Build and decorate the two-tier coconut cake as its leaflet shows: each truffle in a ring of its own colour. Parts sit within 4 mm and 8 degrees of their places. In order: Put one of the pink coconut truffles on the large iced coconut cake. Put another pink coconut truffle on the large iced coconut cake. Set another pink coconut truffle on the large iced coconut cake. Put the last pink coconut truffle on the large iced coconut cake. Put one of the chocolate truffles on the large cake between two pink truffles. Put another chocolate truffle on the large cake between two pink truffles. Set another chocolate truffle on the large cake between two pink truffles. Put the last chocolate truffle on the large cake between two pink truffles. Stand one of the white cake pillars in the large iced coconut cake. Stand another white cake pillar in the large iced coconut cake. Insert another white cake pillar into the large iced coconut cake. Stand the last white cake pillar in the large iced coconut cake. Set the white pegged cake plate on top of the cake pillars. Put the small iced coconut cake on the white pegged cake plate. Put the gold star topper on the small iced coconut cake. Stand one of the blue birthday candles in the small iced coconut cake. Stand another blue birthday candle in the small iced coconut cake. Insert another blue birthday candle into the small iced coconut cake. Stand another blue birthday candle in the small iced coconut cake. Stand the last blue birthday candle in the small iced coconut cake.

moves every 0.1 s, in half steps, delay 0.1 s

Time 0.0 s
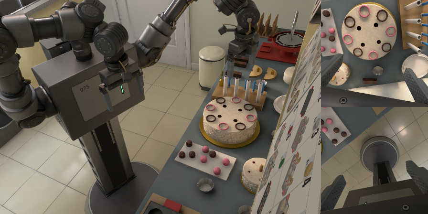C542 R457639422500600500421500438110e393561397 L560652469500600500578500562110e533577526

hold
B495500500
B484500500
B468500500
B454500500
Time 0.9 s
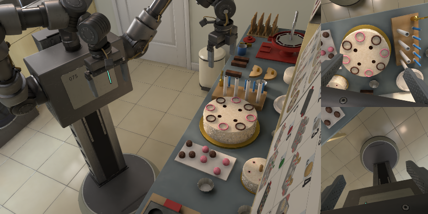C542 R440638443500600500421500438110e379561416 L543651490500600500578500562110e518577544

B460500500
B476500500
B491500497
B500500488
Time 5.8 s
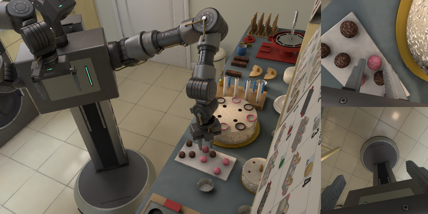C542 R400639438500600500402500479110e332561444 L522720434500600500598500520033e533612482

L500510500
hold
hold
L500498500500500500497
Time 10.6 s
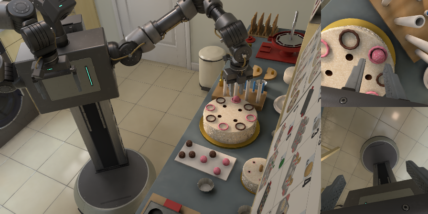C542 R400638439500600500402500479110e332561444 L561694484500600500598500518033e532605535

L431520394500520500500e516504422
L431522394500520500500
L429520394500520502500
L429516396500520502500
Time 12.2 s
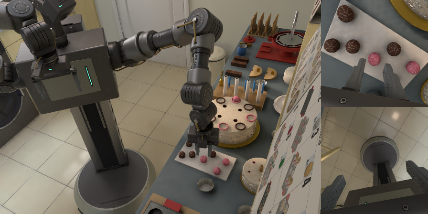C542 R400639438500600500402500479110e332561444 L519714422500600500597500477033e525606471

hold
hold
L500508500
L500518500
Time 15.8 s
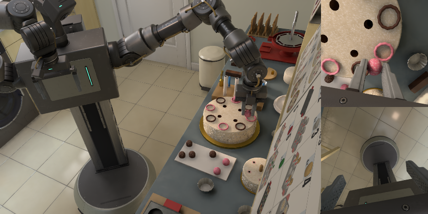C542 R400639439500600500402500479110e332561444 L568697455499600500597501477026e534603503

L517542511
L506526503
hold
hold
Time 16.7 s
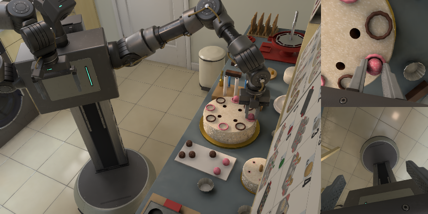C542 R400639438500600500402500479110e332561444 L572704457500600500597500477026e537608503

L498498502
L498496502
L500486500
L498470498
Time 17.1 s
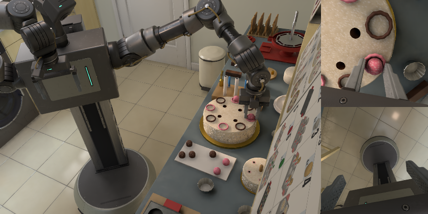C542 R400639438500600500402500479110e332561444 L572704457500600500597500477033e536608504

L491448491
L479436479
L459460451
L437494426
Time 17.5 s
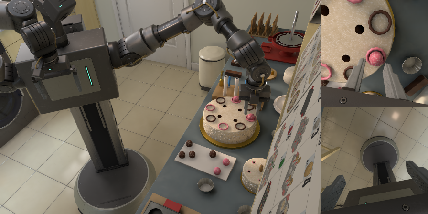C542 R400639438500600500402500479110e332561444 L570696455500600500597500477033e534604503

L425522410
L421530405
L423530407
L421528409
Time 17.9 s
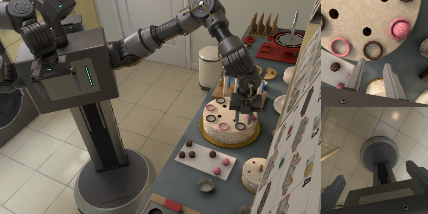C542 R400639438500600500402500479110e332561444 L558697440500600501597500477033e532602493

L421526409
L421528407
L423534407
L428540412
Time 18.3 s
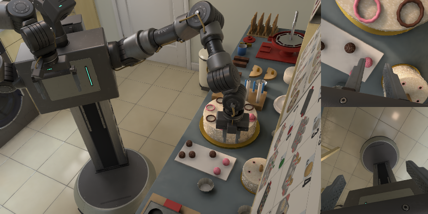C542 R400638439500600500402500479110e332561444 L543702423500600501597500477033e527604478

L440546428
L455548449
L476542472
L488532486
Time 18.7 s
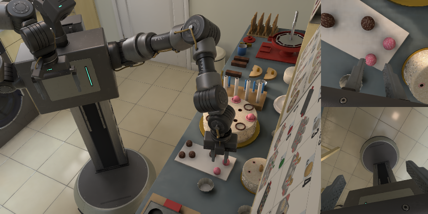C542 R400639438500600500402500479110e332561444 L531711409500600501597500477033e522609463

hold
hold
hold
L500500500
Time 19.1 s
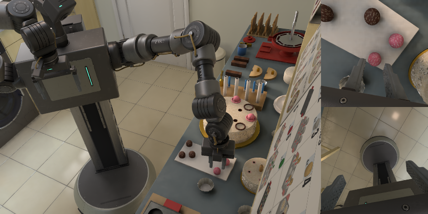C542 R400639438500600500402500479110e332561444 L530715407500600500597500477033e521611461

hold
L500504500
L500512500
L500522500
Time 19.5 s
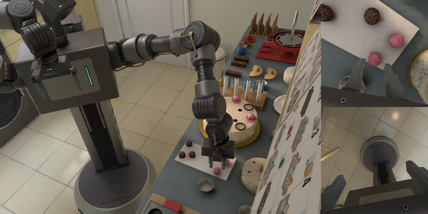C542 R400639438500600500402500479110e332561444 L530715407500600500597500477033e522612461

L500534500
L500534500
L500528500
L500516500
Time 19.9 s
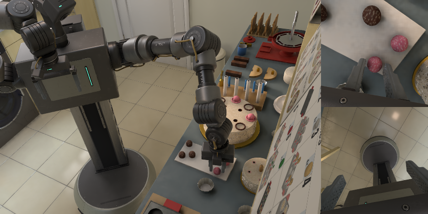C542 R400639438500600500402500479110e332561444 L530721407500600500597500477033e522615459

hold
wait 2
L500500500500500500497
hold
hold
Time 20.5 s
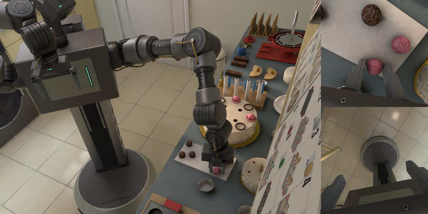C542 R400639438500600500402500479110e332561444 L530722407500600500597500477033e522616459

hold
L500500502500500500497
hold
L500500500500500500497
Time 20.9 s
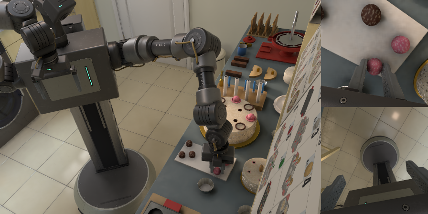C542 R400639438500600500402500479110e332561444 L530722407500600500597500477027e522616459

hold
L498492500
L498480500
L499456506
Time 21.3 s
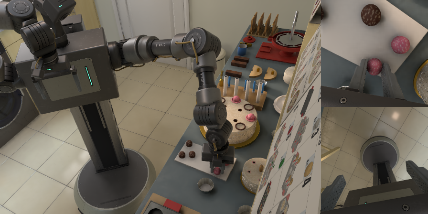C542 R400639438500600500402500479110e332561444 L530722407500600500597500477026e522616459

L500428514
L502416537
L502422565
L504440594e526450595
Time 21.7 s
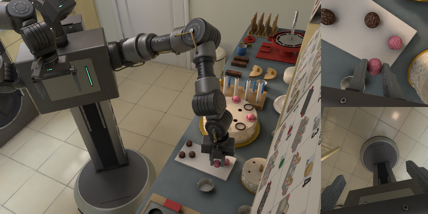C542 R400639438500600500402500479110e332561444 L530711409500600500597500477026e523609464

L505460610
L507474616
L506480618
L504480618
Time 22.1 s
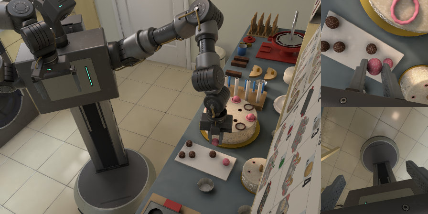C542 R400639438500600500402500479110e332561444 L531702429500600500597500477026e528602484

L504482620
L504482620
L506482618
L506486618e507522625
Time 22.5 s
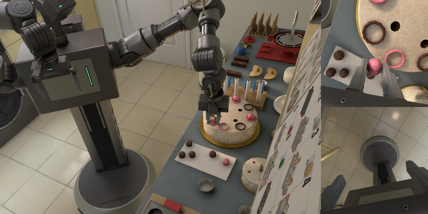C542 R400639438500600500402500479110e332561444 L532698451500600499597500477026e534603507

L505492616e489500614
L503508602e482492590
L502526579
L501538549
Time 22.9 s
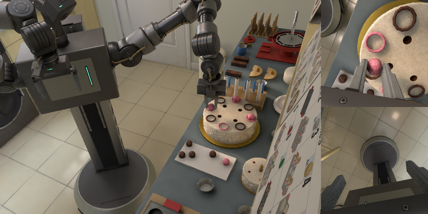C542 R400639439500600500402500479110e332561444 L533697472500600499597500477026e534605529

L503536521
L503522505
L502510500
hold
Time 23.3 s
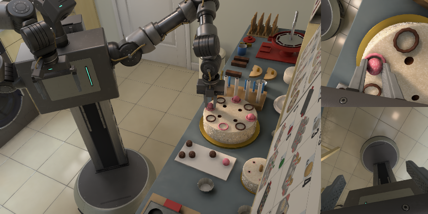C542 R400639438500600500402500479110e332561444 L533704478500600500597500477026e534608534

hold
hold
L500500500500500500507
hold
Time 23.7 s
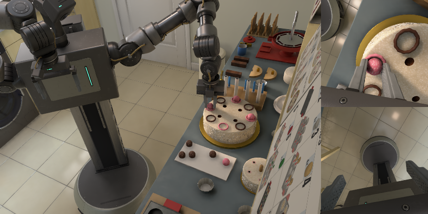C542 R400638438500600500402500479110e332561444 L533704478500600500597500477026e534608533

hold
hold
L500496500
L500486500
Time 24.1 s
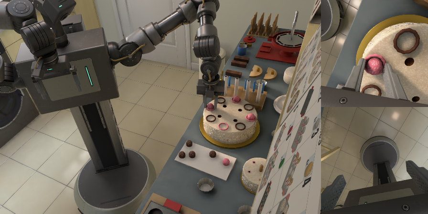C542 R400639438500600500402500479110e332561444 L533704478500600500597500477033e534608534

L500470498
L500448490
L502434474
L505456438
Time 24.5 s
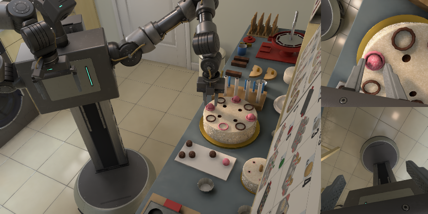C542 R400639438500600500402500479110e332561444 L533699477500600500597500477033e533605534

L511490404
L514518385e514496381
L516526379e503490373
L514524379
